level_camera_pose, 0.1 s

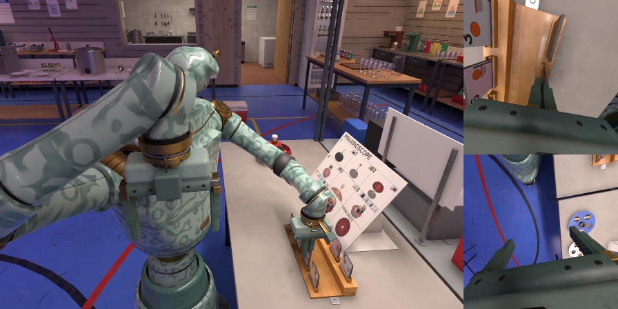R -85 295 353, 2 100 0, 99 -1 14, 110. L 233 660 666, -1 100 -1, -100 -1 -9, 3. Base. Camera 715, 0 44 90, 100 0 0
R479574338502600500599499514110 L558665417499600499400499491003 B500500500

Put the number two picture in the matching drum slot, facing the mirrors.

L558658417499600499400499491000
